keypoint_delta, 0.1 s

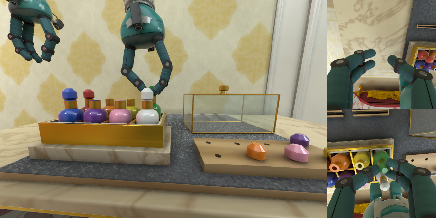R -30 -12 240, 10 99 -1, 99 -10 -8, 10, tips 0 -12 144, 12 16 146, -12 14 146. L -339 -103 314, 1 100 1, 100 -1 -9, 22, tips 0 20 145, 12 -19 146, -12 -19 147. Base. Head 5 8. Camera 917, 0 14 99, 100 0 0

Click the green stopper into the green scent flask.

R500503499509499499491501501t500516492i500487495m500487495 L500500500504500499495500500t500499500i500499500m500500500 B500500500 E499500
